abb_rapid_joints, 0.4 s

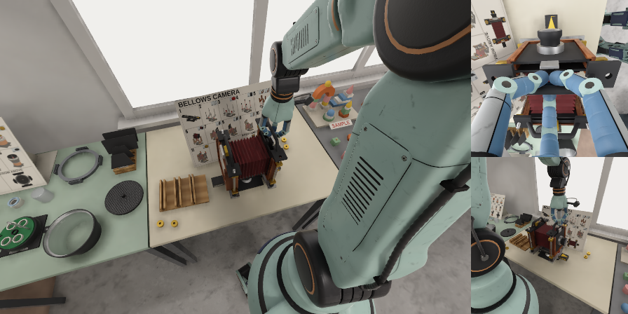R joints 19 5 122 0 46 -155, 358 -130 288, 2 -3 -100, -72 70 -4, 3, tips 0 -10 146, 8 4 146, -9 5 147. Torso joints 310. Base. Camera 33 177 771, 50 -26 -83, -46 -89 0
MoveAbsJ [19.2,4.9,122.1,0.3,46.3,-155.1], vmax, fine, tool0;
g_MoveTo 3.4;
Set_thumb [0.0,-9.8,146.3];
Set_index [7.5,4.1,146.2];
Set_middle [-9.3,5.4,146.8];
Set_torso [310.2];
Set_base [0.0,0.0,0.0];

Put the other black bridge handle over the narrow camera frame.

MoveAbsJ [18.4,5.6,123.0,-1.1,44.5,-153.8], vmax, fine, tool0;
g_MoveTo 2.1;
Set_thumb [0.0,-9.5,146.2];
Set_index [7.0,3.8,146.0];
Set_middle [-7.5,4.4,145.5];
Set_base [0.2,0.0,0.0];
